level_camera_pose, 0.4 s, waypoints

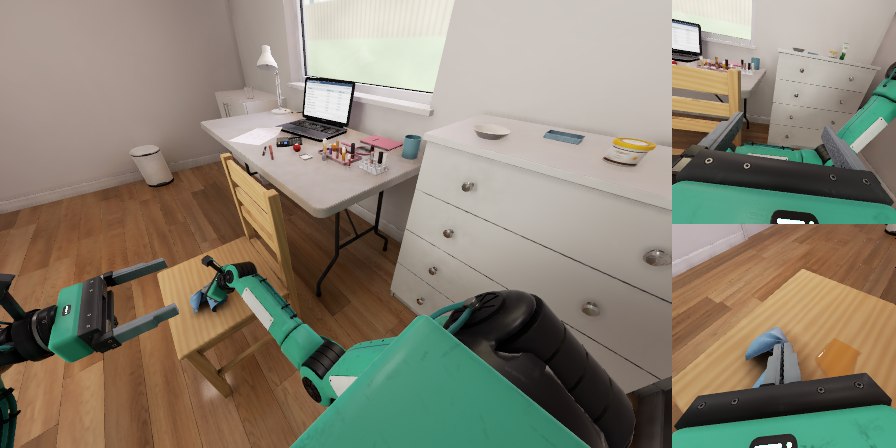R -452 668 478, -79 59 16, 12 -12 99, 2. L -299 326 239, 79 8 61, 61 2 -79, 110. Camera 1178, 0 62 79, 100 0 0
R387667369421559516512488599002 L425582310579508561561502421110

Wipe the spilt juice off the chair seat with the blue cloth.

R389675380423558527531498595000
